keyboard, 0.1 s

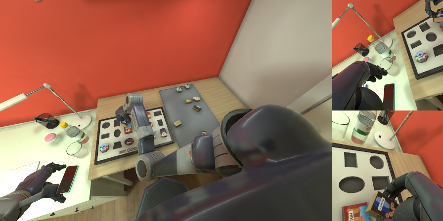R -261 604 389, 2 100 -5, -92 4 38, 33, tips 15 21 124, 24 70 125, 7 70 125, -10 43 56, -22 42 51. L -385 487 43, 0 100 1, 51 0 -86, 96, tips 15 12 123, 21 -106 124, 4 -106 125, -13 -107 122, -28 -104 102. Base. Head -31 52. Camera 673, 0 79 62, 100 0 0

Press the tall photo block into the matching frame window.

R> a17 w3 q9 x15
